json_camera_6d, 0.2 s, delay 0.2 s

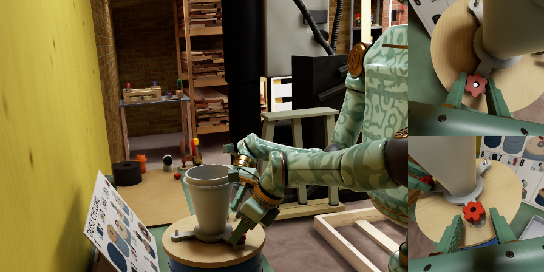R 60 190 1082, -42 73 -54, -83 -7 55, 46. L 80 232 918, -42 78 46, 49 -23 84, 32. Base. Camera 1436, -6 -97 -24
{"right": {"position": [0.060, 0.190, 1.082], "rotation": [-0.363, -0.678, -0.639, -0.834, -0.070, 0.547], "gripper": 0.046}, "left": {"position": [0.080, 0.232, 0.918], "rotation": [-0.761, -0.582, 0.286, 0.493, -0.233, 0.838], "gripper": 0.032}, "base": [0.000, 0.000, 0.000]}

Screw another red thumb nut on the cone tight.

{"right": {"position": [0.045, 0.195, 1.073], "rotation": [-0.363, -0.678, -0.639, -0.834, -0.070, 0.547], "gripper": 0.041}, "left": {"position": [0.079, 0.247, 0.923], "rotation": [-0.766, -0.572, 0.293, 0.495, -0.235, 0.836], "gripper": 0.026}, "base": [0.000, 0.000, 0.000]}
